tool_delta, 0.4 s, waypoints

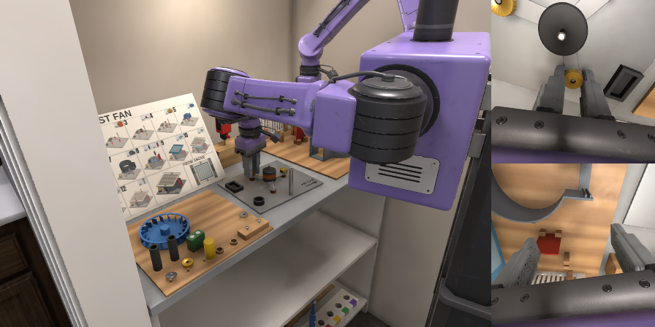R 207 350 1136, 0 100 0, -55 0 -84, 94. L -4 482 933, 0 100 0, -67 0 -74, 24. Base. Camera 522, -2 44 90, 100 5 0

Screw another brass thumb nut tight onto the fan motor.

R500500500 L500500500500500621476 B500500500
